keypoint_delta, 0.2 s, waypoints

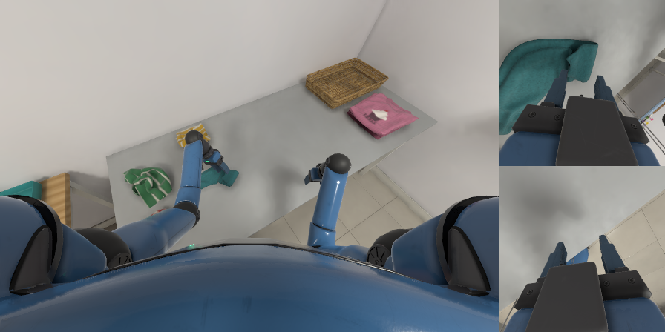R 302 707 327, 0 98 18, 100 0 -1, 60. L -136 751 407, 44 87 -21, 80 -49 -35, 50. Base. Head 0 60. Camera 1626, 0 87 50, 100 0 0

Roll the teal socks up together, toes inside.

R500500500 L540488482450541521438507527 B501500500
